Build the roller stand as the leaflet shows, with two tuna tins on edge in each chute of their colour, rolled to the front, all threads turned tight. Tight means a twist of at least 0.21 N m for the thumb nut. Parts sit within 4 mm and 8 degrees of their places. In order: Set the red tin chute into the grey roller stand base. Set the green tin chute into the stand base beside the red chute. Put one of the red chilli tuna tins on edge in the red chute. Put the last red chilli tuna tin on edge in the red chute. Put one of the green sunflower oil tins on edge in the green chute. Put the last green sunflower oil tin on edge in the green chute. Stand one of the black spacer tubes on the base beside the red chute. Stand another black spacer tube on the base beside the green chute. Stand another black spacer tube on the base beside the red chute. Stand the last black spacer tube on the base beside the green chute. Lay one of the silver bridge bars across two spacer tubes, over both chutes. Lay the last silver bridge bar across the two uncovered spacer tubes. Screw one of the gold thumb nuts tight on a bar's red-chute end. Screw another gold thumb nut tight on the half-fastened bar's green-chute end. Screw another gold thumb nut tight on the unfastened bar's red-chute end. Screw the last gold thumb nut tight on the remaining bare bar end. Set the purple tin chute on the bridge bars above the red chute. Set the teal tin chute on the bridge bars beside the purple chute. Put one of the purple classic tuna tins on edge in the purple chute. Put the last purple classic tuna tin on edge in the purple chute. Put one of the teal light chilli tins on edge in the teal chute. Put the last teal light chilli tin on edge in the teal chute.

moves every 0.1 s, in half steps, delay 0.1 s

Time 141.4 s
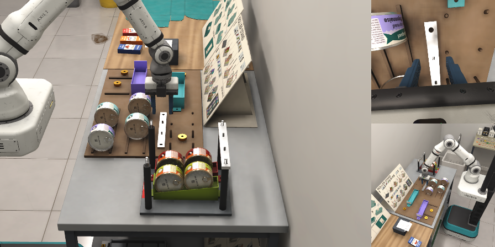C532 R473747652500600500600500499046e426612635

R501538460
R500536472
R499530486
R498522494
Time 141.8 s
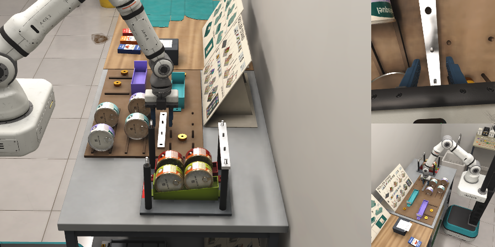C532 R474755645500600500600500499046e431617632

R500514498
R500506500
hold
R500502500500500500469
